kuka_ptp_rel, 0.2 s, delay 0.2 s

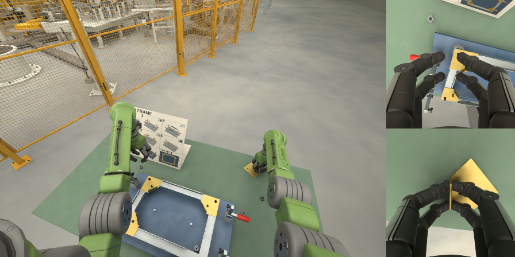R joints 15 34 22 28 31 -100 -70, 617 -338 879, 0 0 -100, 7 100 0, 0, tips 19 -6 146, 18 7 145, -18 5 146, -18 -7 146. L joints 10 -7 87 33 59 -147 137, 522 274 1076, -1 0 -100, -5 -100 0, 17, tips 18 17 146, 18 -17 146, -18 -16 146, -18 17 146. Torso joints 823. Base. Camera 117 5 1673, 71 5 -70, 6 -100 0

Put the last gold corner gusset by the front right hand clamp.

R: PTP_REL {A1 -2.12, A2 -10.90, A3 10.99, A4 7.13, A5 5.23, A6 -10.25, A7 0.98}
R: GRIP(0.6)
L: PTP_REL {A1 0.01, A2 -0.10, A3 0.04, A4 0.08, A5 0.00, A6 0.01, A7 -0.02}
